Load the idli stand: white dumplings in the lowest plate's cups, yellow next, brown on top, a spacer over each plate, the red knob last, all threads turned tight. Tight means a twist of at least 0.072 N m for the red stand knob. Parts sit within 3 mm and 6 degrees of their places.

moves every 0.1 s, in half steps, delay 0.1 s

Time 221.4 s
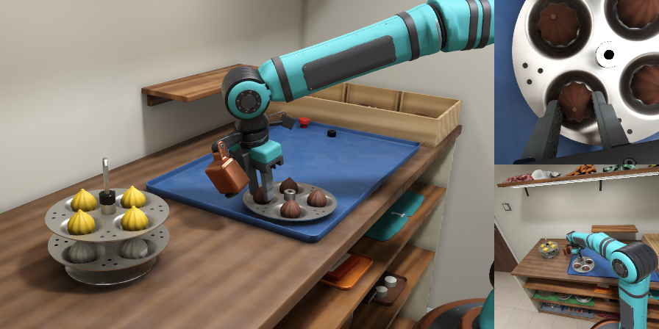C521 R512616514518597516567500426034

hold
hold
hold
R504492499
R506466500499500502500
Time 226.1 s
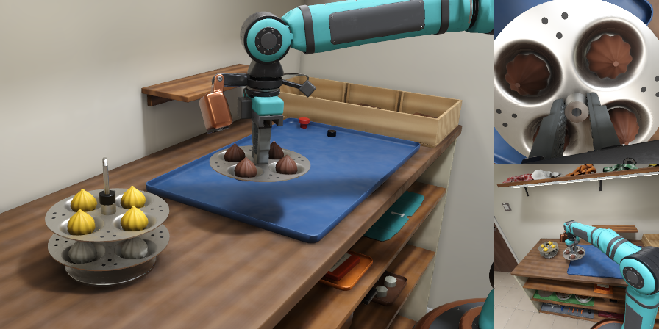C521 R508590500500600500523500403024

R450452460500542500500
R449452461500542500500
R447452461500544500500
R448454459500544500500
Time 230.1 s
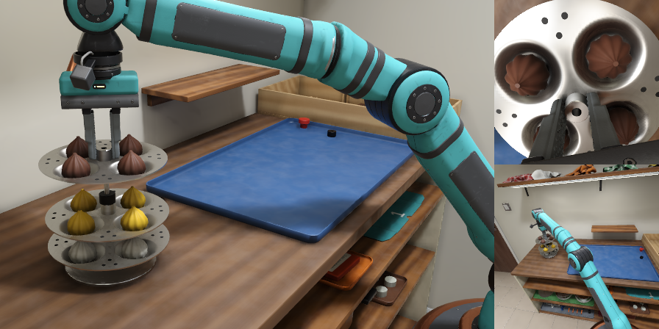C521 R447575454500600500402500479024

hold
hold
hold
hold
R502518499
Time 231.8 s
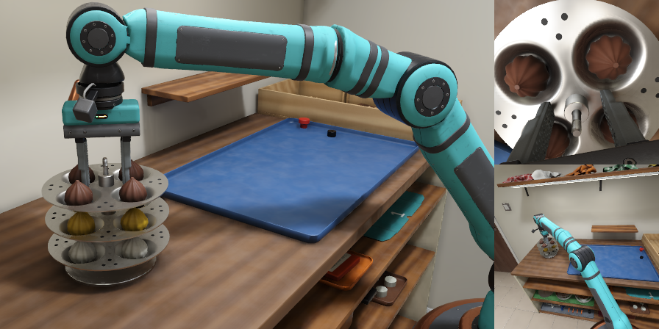C521 R447586454500600500402500479051

R502444501
R512418514500498500500
R530412540500496500500
R550432570500494500500
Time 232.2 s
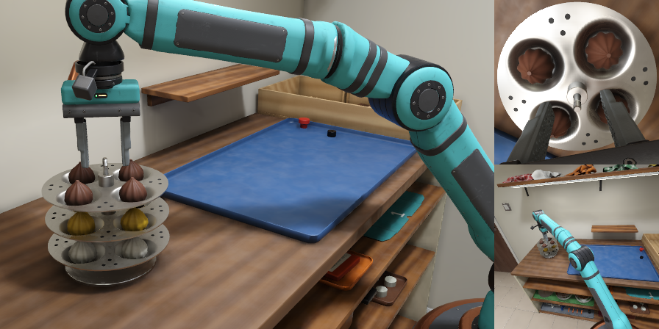C521 R447576455500600500402500478051

R564462591500492500500
R574492602500490500500
R574508608500488500500
R576514609500488500500
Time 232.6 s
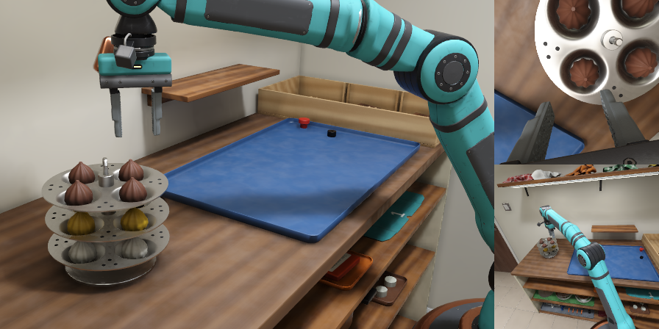C521 R459570472500600500404500473051

R574516606500488500500
R574518606502490501500
R574518606502490501500
R574518606502490501500
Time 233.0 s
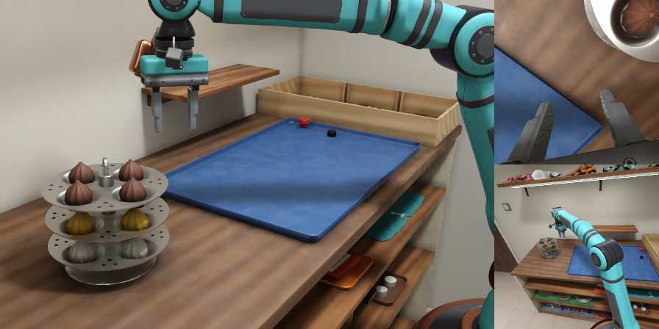C521 R472574492500600500406500466051

R574518606500488500500
R574520606500488500500
R574520608502490501500
R574520608502490501500
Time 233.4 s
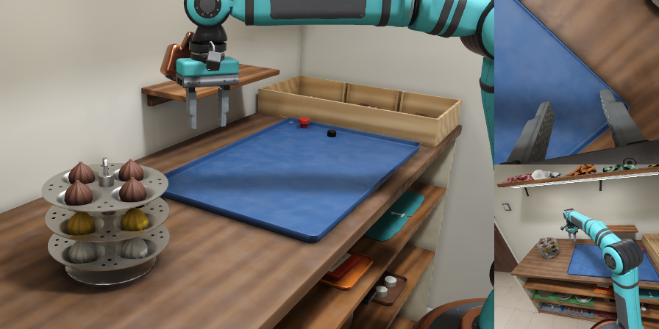C521 R485578512500600499409500459051

R574518606502490501500
R574518606500490500500
R574518606500488500500
R574520606502488501500
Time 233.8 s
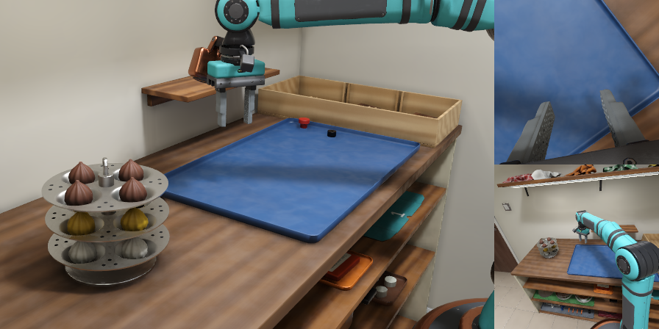C521 R498582532500600499412499453051

R574520606502488499500
R574520606502490501500
R574520608500490500500
R574520606502490501500
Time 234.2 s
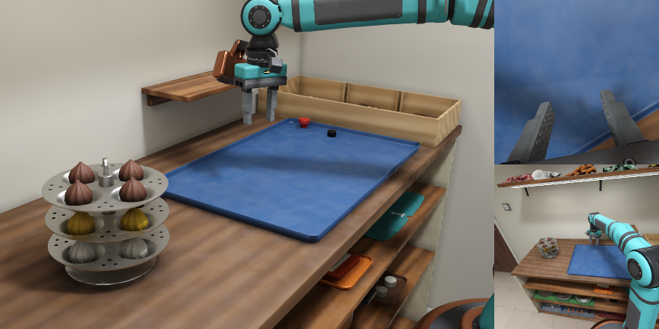C521 R512587552500600499416499446051

R572520606502490499500
R572520606502490499500
R572520608500488500500
R574520608500488500500
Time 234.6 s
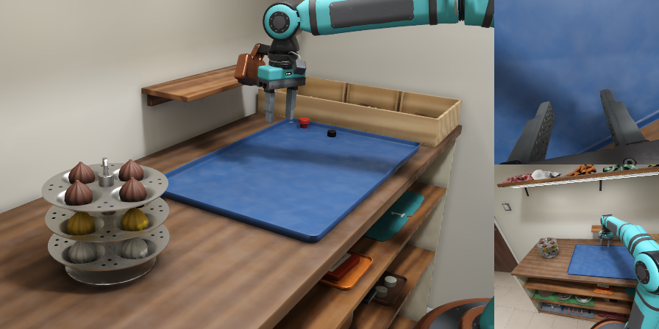C521 R525591572500600500419500441051

R574520606502490501500
R574520606502490499500
R574520606502490499500
R574520608502488501500
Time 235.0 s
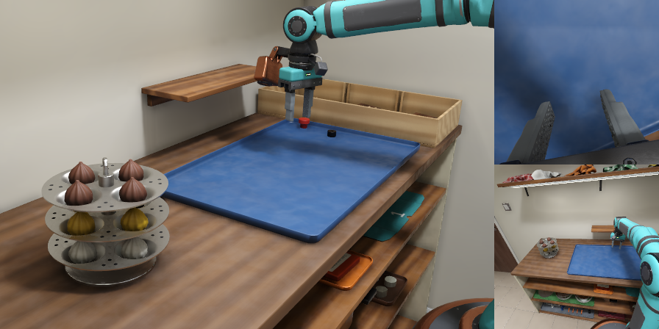C521 R538595592500600499424500435051

R572520608502488501500
R572520606500488500500
R572522606501490498500
R572522608502490499500
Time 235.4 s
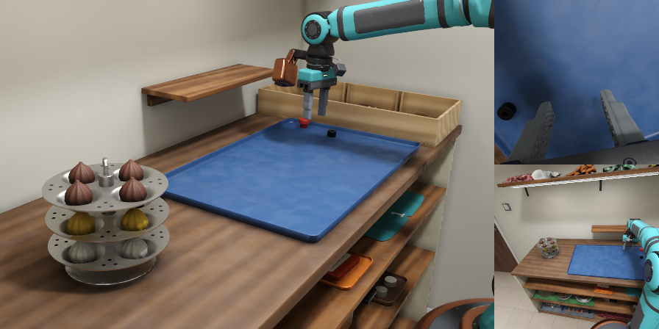C521 R552600612499600499429499430051

R572526608502490499500
R566530598502490501500
R555538580500490500500
R538532553
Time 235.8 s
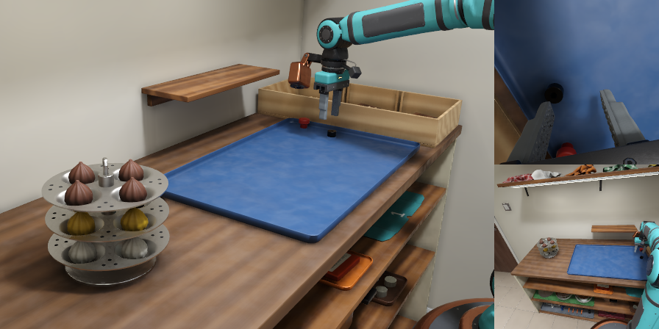C521 R564605632499600499434499425051

R519520527
hold
hold
hold
